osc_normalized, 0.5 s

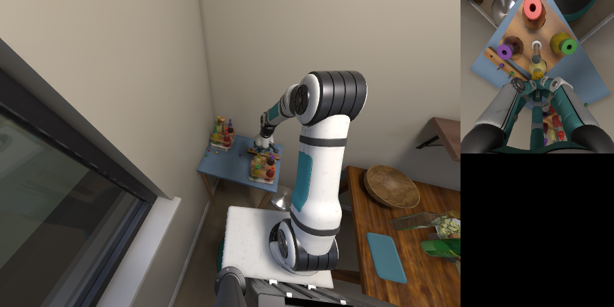R 550 68 188, 0 0 -100, 31 95 0, 2, tips 0 -8 146, 10 -3 146, 6 8 146, -5 7 146, -7 -3 147. Base. Camera 13 195 945, 55 6 -83, 10 -99 0

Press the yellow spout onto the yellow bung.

[0.002, 0.000, -0.081, 0.000, 0.000, 0.000, 1.00, 0.000, 0.000, 0.000, 0.000, 0.000, 0.000, 0.000, 0.000, 0.000, 0.000, 0.000, 0.000, 0.000, 0.000, 0.000, 0.000, 0.000, 0.000]
